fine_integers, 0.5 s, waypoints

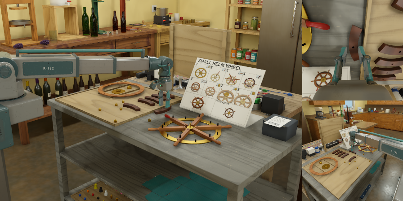R 779 -281 46, 0 0 -100, -1 100 0, 33. Camera -558 -1486 703, 67 66 -33, 70 -72 0
77861,-28058,4577,220,-31382,45,3324

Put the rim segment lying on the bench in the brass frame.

77791,-27853,1998,208,-31378,37,3324
